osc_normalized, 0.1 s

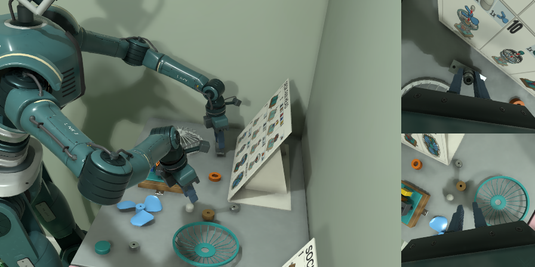R 448 -169 114, 38 18 -91, 42 -91 0, 21. L 607 258 38, 21 3 -98, 16 -99 0, 24. Base. Camera 274 -1269 882, 15 87 -46, 99 -13 8

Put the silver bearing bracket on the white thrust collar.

[0.000, 0.000, 0.000, 0.000, 0.000, 0.000, 0.61, -0.077, -0.069, 0.073, 0.000, 0.000, -0.014, 1.00, 0.000, 0.000, 0.000]
